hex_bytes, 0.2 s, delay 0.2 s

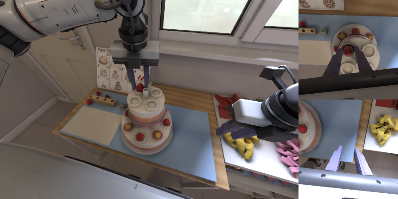R 264 328 138, 5 98 17, 96 0 -26, 36. L -36 264 304, 1 99 13, 100 1 -9, 39. Base. Camera 553, 0 75 66, 100 0 0

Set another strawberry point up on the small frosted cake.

800800800800800800B758187FE75A800800800B8A800800800
